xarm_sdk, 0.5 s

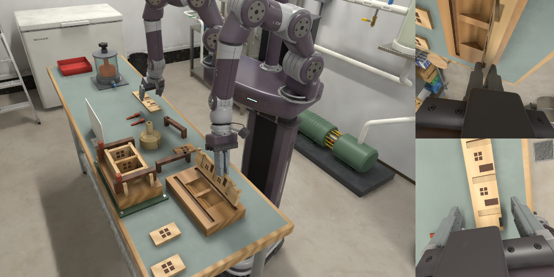R 176 -503 67, -11 -42 -90, -97 23 1, 86. L 397 154 127, 28 34 -90, -95 20 -22, 11. Base. Camera 982 615 782, -60 -55 -58, -69 72 3
right.set_servo_cartesian([175.8, -503.4, 66.9, 179.4, -25.8, -102.8])
right.set_gripper_position(779)
left.set_servo_cartesian([397.1, 154.1, 127.4, -166.5, 22.6, -96.8])
left.set_gripper_position(101)
base.move(0.0, 0.0, 0.0)

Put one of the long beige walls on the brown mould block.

right.set_servo_cartesian([175.8, -503.4, 67.0, 179.4, -25.8, -102.8])
left.set_servo_cartesian([395.5, 152.4, 118.4, -165.8, 22.6, -96.4])
left.set_gripper_position(1)
base.move(0.1, 0.0, 0.0)
